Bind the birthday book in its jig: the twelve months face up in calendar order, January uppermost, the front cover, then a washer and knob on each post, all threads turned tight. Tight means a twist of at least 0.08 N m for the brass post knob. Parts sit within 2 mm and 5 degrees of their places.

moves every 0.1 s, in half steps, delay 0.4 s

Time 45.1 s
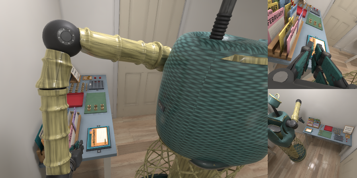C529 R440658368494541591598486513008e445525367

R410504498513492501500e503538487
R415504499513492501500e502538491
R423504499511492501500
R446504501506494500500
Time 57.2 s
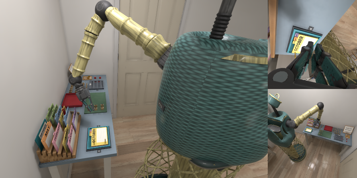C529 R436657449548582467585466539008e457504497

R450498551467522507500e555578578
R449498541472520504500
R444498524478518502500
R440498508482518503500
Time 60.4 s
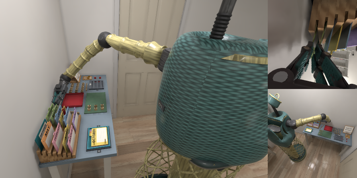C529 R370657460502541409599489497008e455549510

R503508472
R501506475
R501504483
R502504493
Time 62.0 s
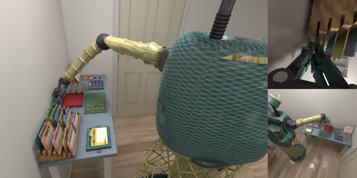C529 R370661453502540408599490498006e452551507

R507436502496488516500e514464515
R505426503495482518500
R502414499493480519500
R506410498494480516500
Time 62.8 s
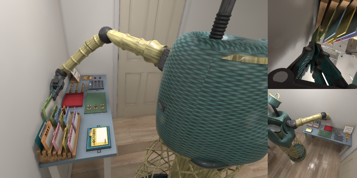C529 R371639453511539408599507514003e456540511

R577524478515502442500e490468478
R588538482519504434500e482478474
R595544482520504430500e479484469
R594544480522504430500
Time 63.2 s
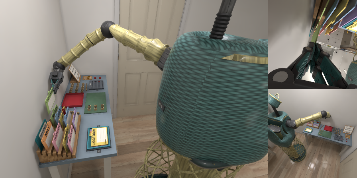C529 R377627452520539410598498521002e460531513

R594546478521504428500
R592546479521504428500
R594546480522504430500
R594546478520504430500e464518452
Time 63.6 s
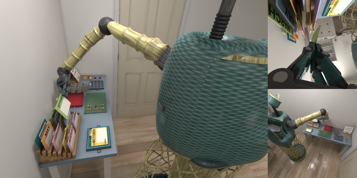C529 R396635448535537414585450513002e457525508

R588548480518504439500e464526454
R583550479515502448500e469536463
R577552478510502462500e476540473
R573554480507500473500
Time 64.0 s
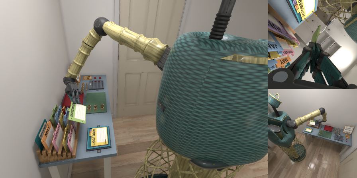C529 R416645444549528418548412499002e451526500

R569556479505500482500
R564556478504500486500
R551552484504500491500
R536546488502500493500
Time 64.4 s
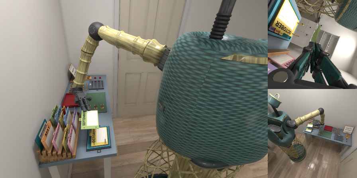C529 R434656439556517419514402489002e445533492

R519534493
R508522498
R502510499502500499500
hold
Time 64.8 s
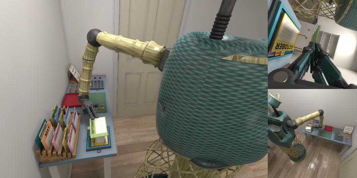C529 R446668435557513419504401487002e442543490

hold
hold
hold
R498500501
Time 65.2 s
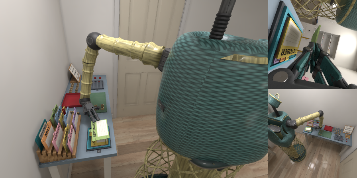C529 R448673435558513419503401486002e441548489

R497502503
R499502504
hold
hold
hold
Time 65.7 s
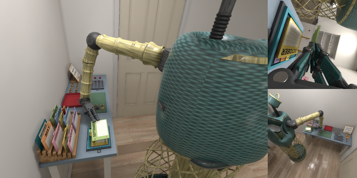C529 R447673435558513419503401486002e441548489

R499500498500502500500
R500502500498504501500
R502504499498508501500e504502507
R502506499500508500500e504502507
R502508499500506500500e505508509
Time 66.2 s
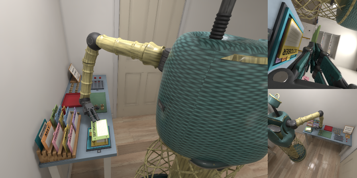C529 R447673436558513419503401486002e441548489

R502512499e501514504
R500514500e501516502
R500514500e500512500
R502512499500502500500e500512500
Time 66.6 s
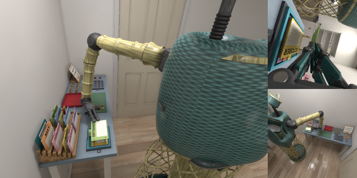C529 R447674436554513417503401487002e442549490

R502504499e497504497
R502502499e499500496
Re499496498
R499500498
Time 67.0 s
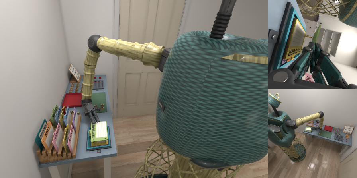C529 R447677436553512416502401487002e442552491

hold
hold
R501502498502500501500
R501508498504500501500
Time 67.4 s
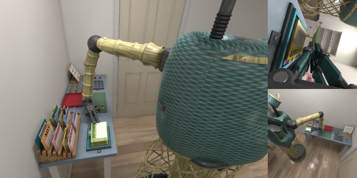C529 R447678436552512416502401487002e442553490

R501512498507500502500
R501514498509500502500
R501512498509500502500
R501508498504500501510
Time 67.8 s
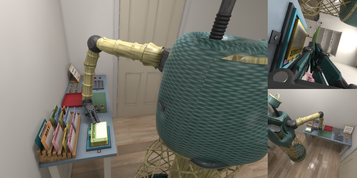C529 R447678436552513416503401487002e442553490

R501502498502500501503
hold
hold
R500500500
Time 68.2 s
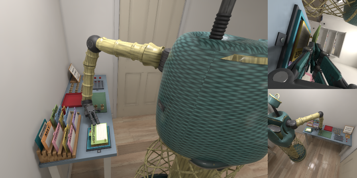C529 R447681435552518417504402481002e441552489

hold
hold
hold
hold
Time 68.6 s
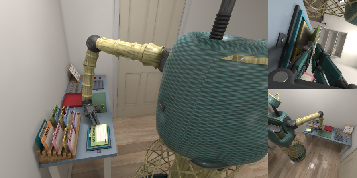C529 R448682435552519417504402480008e441552489

Re505504511
Re517504533
Re523508544
Re525510545
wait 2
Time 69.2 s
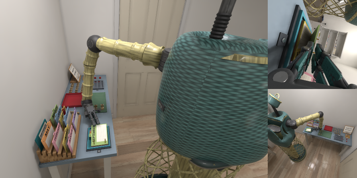C529 R447682435552519417504402480008e441552489

R495496504
R493494512
R489492522
R487486527504500501500
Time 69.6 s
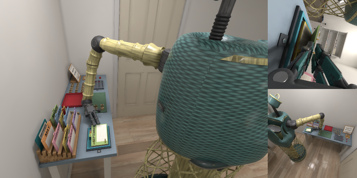C529 R448682435552519417504402480008e446554497

R499470519518500505500e565470592
R515452500532496510500e579438605
R524444489535490515500e548410551
R522448475530480519500e502398485
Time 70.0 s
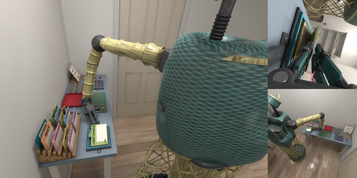C529 R446680439552520417504402479008e446553498

R515462465519468522500
R509470458508454523500
R510476456503446524500
R509478456497442526500
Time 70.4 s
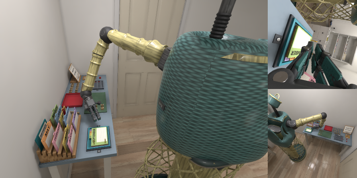C529 R449671439553540426514409461008e457540512

R503482460494442524500
R500486465496442522500
R500486463496442522500
R502482456494442524500
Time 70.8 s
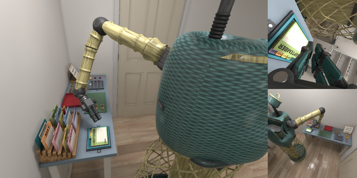C529 R451665431566555449543416466008e450525499

R504482453497444526500
R504484455501446525500
R500488456505450524500
R499492452511456524500
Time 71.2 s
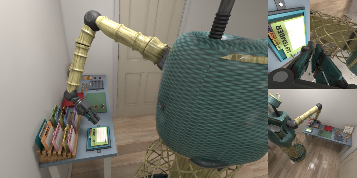C529 R451662423572565477566425494008e443517480

R498496447518462526500e496454366
R496498443526468528500e499470371
R496502443533474528500e502482358
R493506440540480530500e506494343
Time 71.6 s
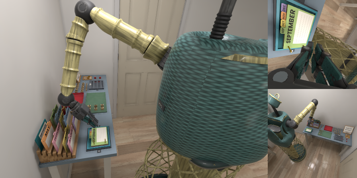C529 R451659413562578505576438522008e439506458

R492510436545486533500e509512340
R493512431549492534500e509534348
R493512431550494536500e507554363
R493512431550494536500e505574378
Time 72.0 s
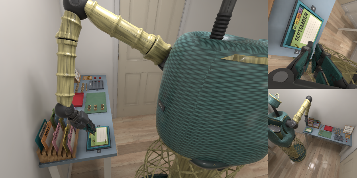C529 R450659401541584535581449527008e438498428

R490514434551494535500e502590396
R487514437551494535500e503600408
R477514446546492531500e511598412
R467516455542490525500e511596428
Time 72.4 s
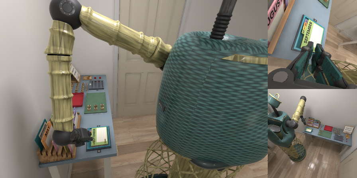C529 R448661386517573566591463517008e440505396

R454518469539488522500e501604458
R443520481534486517500e503590468
R432522494528486511500e511574464
R432520500524486506500e514558467
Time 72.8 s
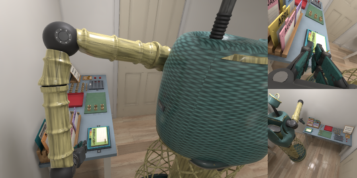C529 R444664373498547588598482512008e441525375

R445514503519488503500e511542478
R464510504511492501500
R481504505504496501500
R496502507
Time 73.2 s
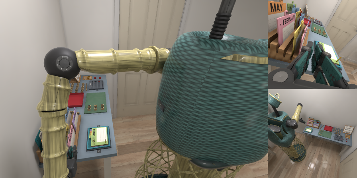C529 R431668368485524596598489518008e443544366

hold
hold
R496502509
R495504518
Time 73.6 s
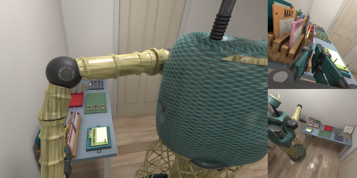C529 R424670369480517596597489522008e444551362

R494504524
R495504526
R496504524
R496504522
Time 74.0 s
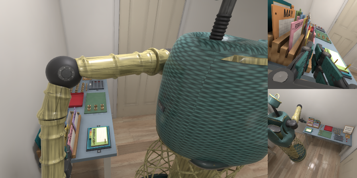C529 R424670370480517596597489522008e444550363

R496504516
R498502509e491502511
R501500504e494502510
R499500504e499500502
